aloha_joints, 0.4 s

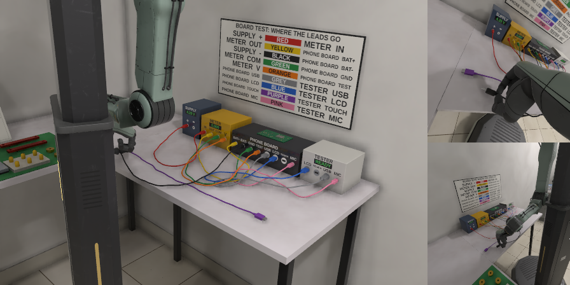R joints -115 0 88 -35 -97 113, 35 389 29, -3 10 -99, 100 5 -2, 0, tips 22 43 129, 25 62 131, 8 52 81, -13 49 72. Torso joints 801. Base. Camera -195 -1003 643, 36 85 -38, 93 -38 3
[-2.011, -0.002, 1.535, -0.611, -1.689, 1.972, 0.00, 0.022, 0.043, 0.129, 0.025, 0.062, 0.131, 0.008, 0.052, 0.081, -0.013, 0.049, 0.072, 0.801, 0.000, 0.000, 0.000]

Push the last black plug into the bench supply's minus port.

[-1.839, 0.062, 1.606, -0.568, -1.844, 2.078, 0.00, 0.023, 0.048, 0.128, 0.026, 0.058, 0.129, 0.008, 0.053, 0.081, -0.013, 0.049, 0.072, 0.801, 0.000, 0.000, 0.000]
